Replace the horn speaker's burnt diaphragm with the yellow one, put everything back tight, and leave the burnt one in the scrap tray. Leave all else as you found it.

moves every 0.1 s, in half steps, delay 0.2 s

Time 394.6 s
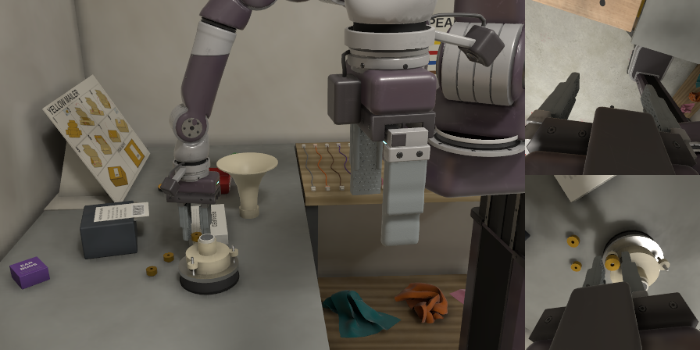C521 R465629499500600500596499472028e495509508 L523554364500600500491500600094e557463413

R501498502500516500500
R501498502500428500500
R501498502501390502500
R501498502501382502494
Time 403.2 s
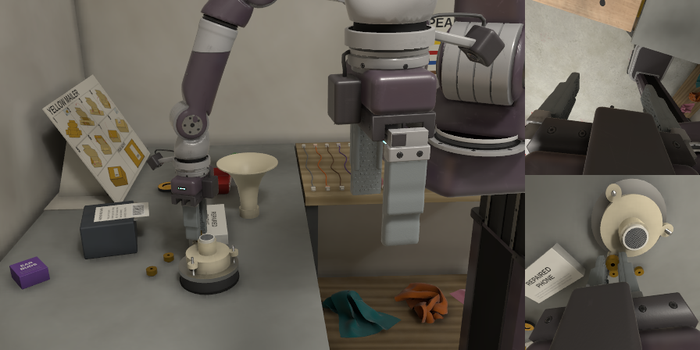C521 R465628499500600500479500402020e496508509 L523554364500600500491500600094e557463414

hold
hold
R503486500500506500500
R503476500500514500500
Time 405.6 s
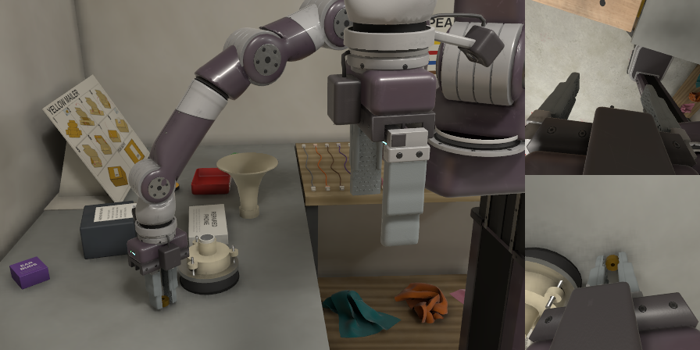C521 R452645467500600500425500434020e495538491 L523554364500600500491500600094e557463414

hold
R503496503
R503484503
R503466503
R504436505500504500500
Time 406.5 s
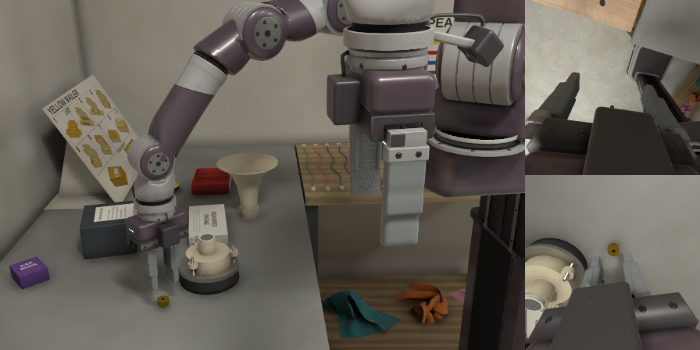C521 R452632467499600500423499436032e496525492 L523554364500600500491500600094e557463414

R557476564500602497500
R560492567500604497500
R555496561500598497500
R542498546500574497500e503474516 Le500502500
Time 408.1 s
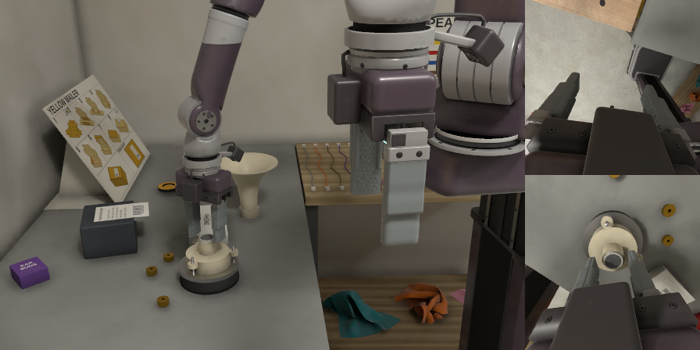C521 R471624488500600500413500549046e500504501 L523554364500600500491500600094e557464414

R501514502
hold
hold
hold
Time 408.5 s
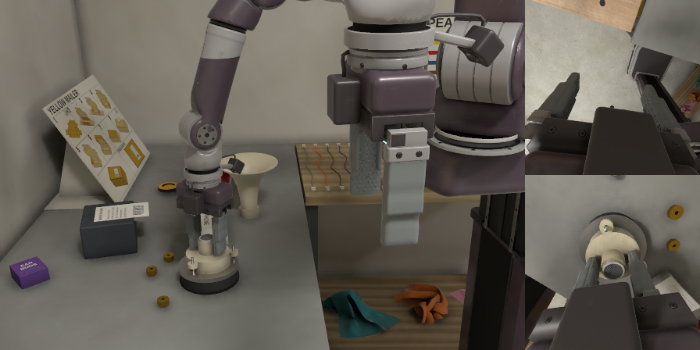C521 R471629488500600500413500549046e499509501 L523554364500600500491500600094e557463414

R501500502500502500479
hold
R503498503
hold
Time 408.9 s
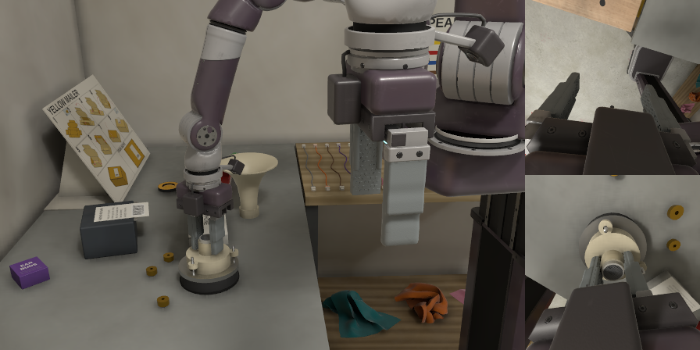C521 R471630488500600500413500550034e499509501 L523554364500600500491500600094e557463414

R501490502
R501478502
R503462503
R503448503
R503452497499498498500
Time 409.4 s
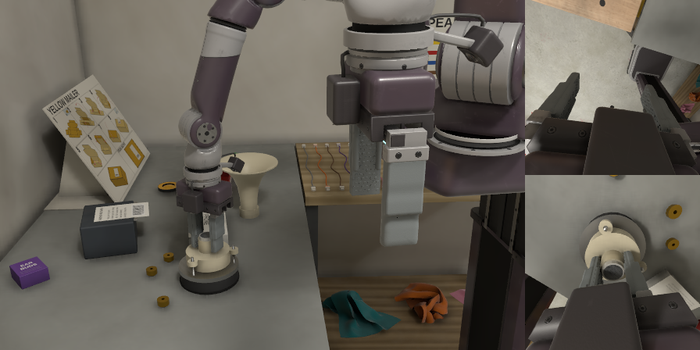C521 R471629488500600500413500550034e499507501 L523554364500600500491500600094e557464414

R504470489499496498500
R509486470500492500500
R515494442500486500500
R523498420500482500500
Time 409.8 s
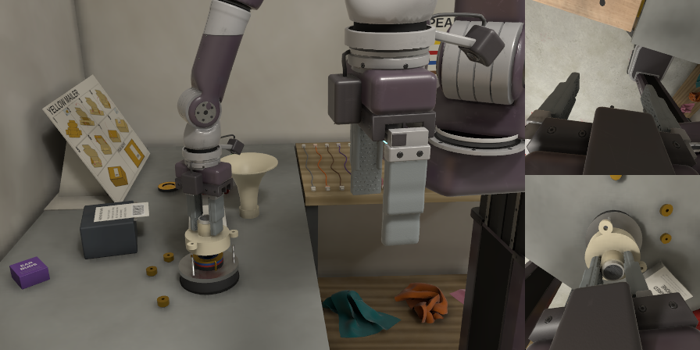C521 R471619487500600500413500549034e502500501 L524554364500600500491500600094e557463414

R527498406498478501500
R526496399498476501500
R525496397497476500500
R525506397497476500500
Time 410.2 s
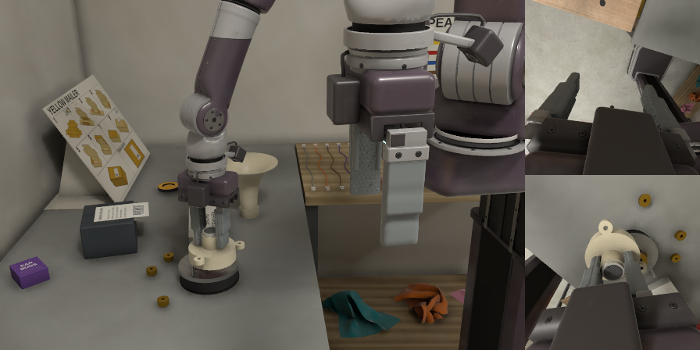C521 R475619471500600501407500536034e506502491 L523554364500600500491500600094e557463414

R528522398497476500500
R526544399498476501500
R525568400498476501500
R523572414497480500500
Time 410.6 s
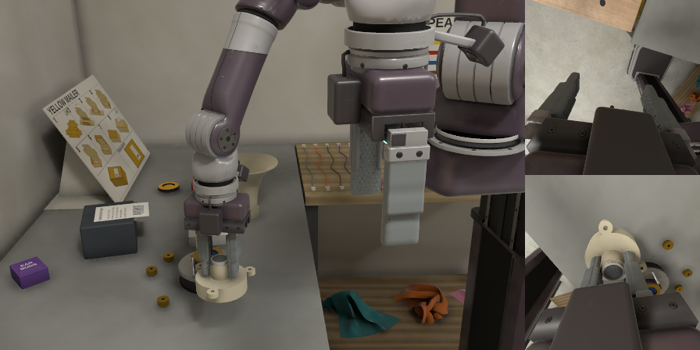C521 R480621448500600500402500519034e512509478 L523554364500600500491500600094e557463414

R518558436497484500500
R510536461
R506518485497496503500
R502506499
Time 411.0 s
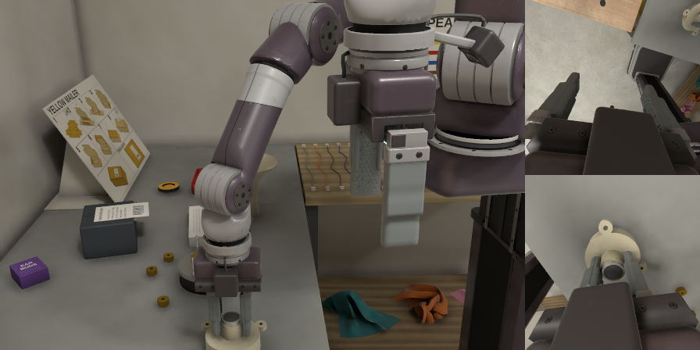C521 R485636429501600501400501503034e515529468 L523554364500600500491500600094e557463414

hold
hold
hold
R503498503500500500512
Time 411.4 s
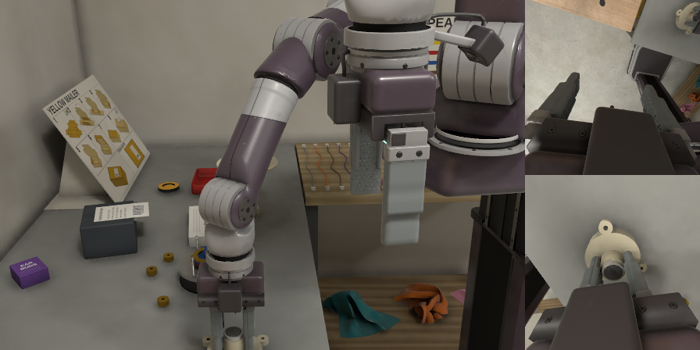C521 R485639427500600500400500501034e516532467 L523554364500600500491500600094e557463414

R503498503
hold
hold
R501490502
R501474502
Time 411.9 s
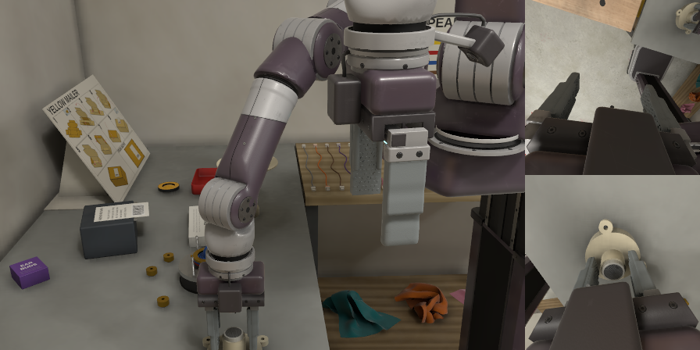C521 R485639427500600500400500501046e516532467 L523554364500600500491500600094e557463414

R501456504
R500440510500502500500
R497446528500506500500
R491468556502512499500
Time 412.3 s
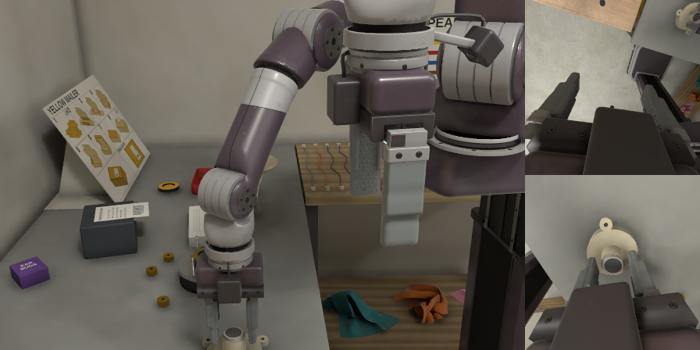C521 R485634427500600500400500501046e516528468 L523554364500600500491500600094e557463414

R483486584502518499522
R478496603502524499500
R477498611500526500500
R477498614500526500500
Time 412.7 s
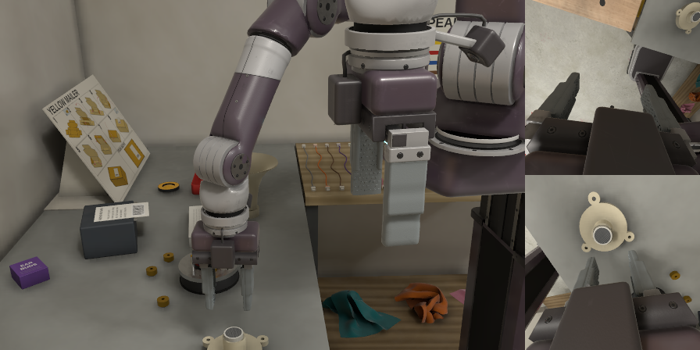C521 R483626438500600500401500510046e514516473 L523554364500600500491500600094e557463414

R476500617502526499500
R475500615502526499500
R476500613503526500500
R477500611503524500500
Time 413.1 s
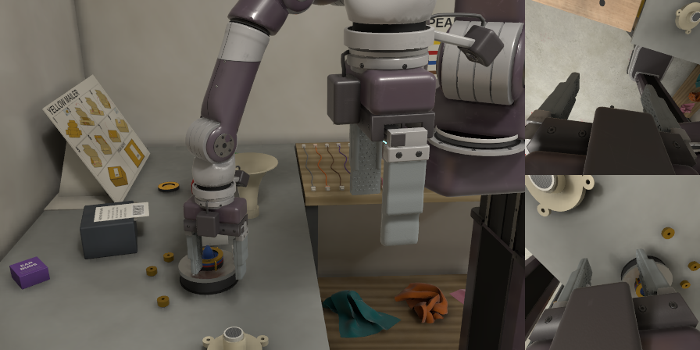C521 R477626462500600499405500530068e507509486 L523554364500600500491500600094e557463414

R482500592501520502500
R489498566501514502500
R492498538502508499500
hold
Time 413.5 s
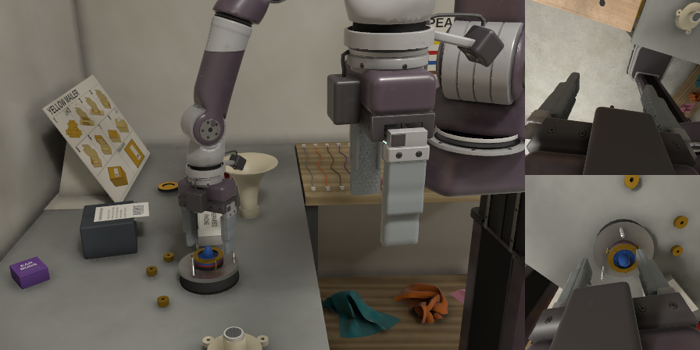C521 R473626485500600499411500546068e501506499 L523554364500600500491500600094e557463414

R501500504
R501498502501500502500
hold
hold
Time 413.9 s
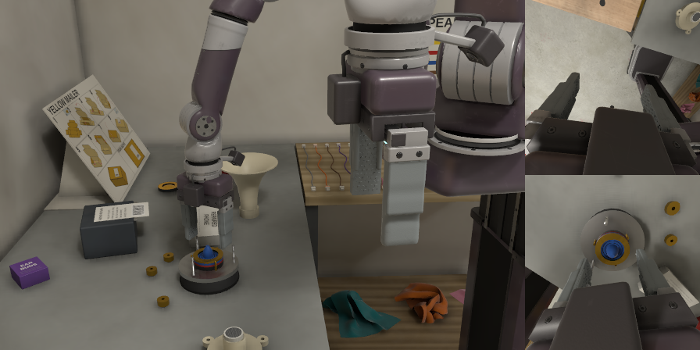C521 R471626489501600500413501549068e500506502 L523554364500600500491500600094e557464414

R503506503
R501514502
R501528502
R501538502
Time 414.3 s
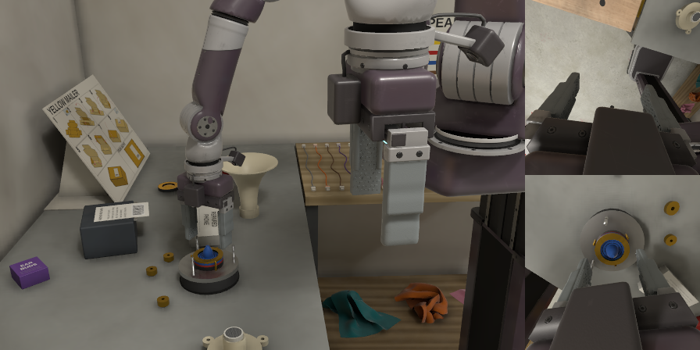C521 R472627489500600500413500549068e500506502 L523554364500600500491500600094e557463414

R501534502
R500522503
R501510502
hold
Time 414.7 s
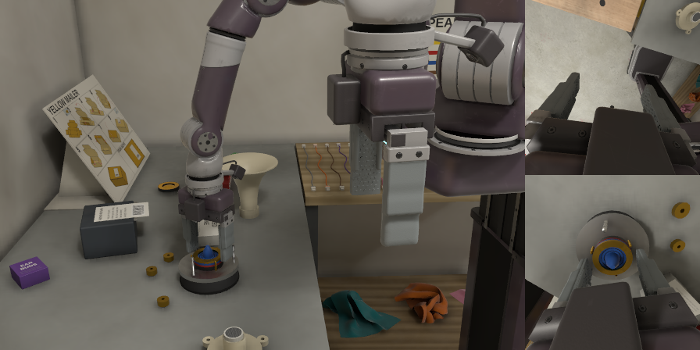C521 R471634489500600500413500549068e498512501 L523554364500600500491500600094e557464414

hold
hold
R503500503498500501482
hold
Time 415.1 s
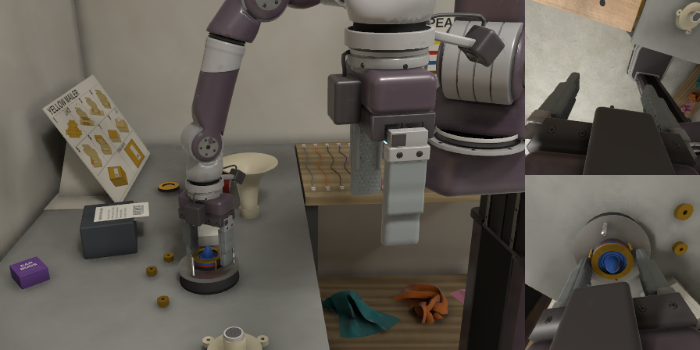C521 R471635489500600500413500549068e497514501 L523554364500600500491500600094e557463414

R503498503500500500500
hold
R501492502500500500492
R501478502
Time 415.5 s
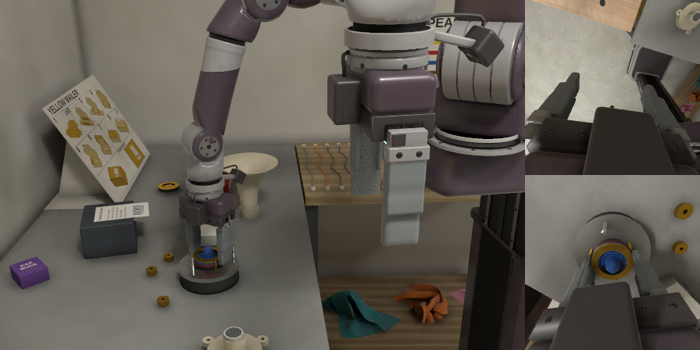C521 R471635489500600500413500549057e498513501 L523554364500600500491500600094e557463414

R501464502
R503456503
R505464496500498500500
R510480484500494500500
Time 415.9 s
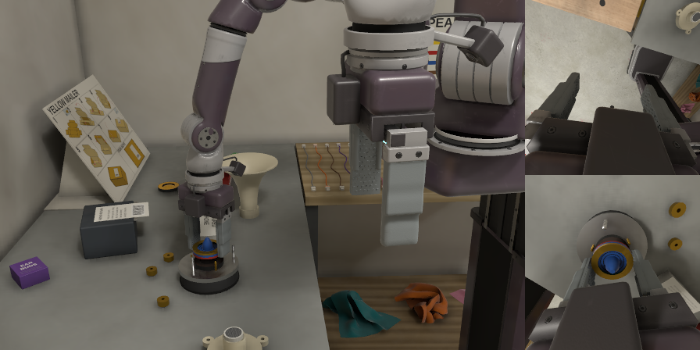C521 R471631489500600500413500549057e499510501 L523554364500600500491500600094e557463414

R520492461500488500500
R532496435500480500500
R541498418500474500500
R547498408499472498500
